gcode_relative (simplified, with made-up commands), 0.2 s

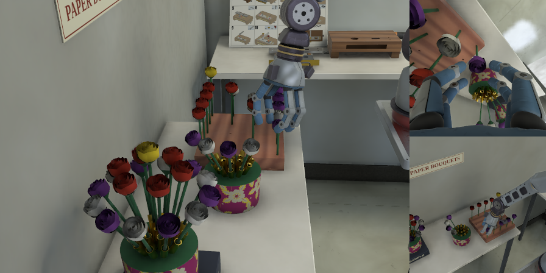R 693 201 94, 20 20 -96, -72 70 0, 41, tips 19 -28 146, 18 29 147, -18 28 147, -18 -28 146. Camera 705 1178 575, 14 -87 -47, -99 -13 -5

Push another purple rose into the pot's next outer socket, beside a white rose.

G91 G1 X-0.1 Y-0.1 Z-0.6 A0.0 B0.0 C0.0 S32.1
M100 (thumb) 0.0 4.2 0.1
M100 (index) 0.0 -4.7 0.1
M100 (middle) 0.0 -4.0 0.0
M100 (ring) 0.0 5.1 0.1
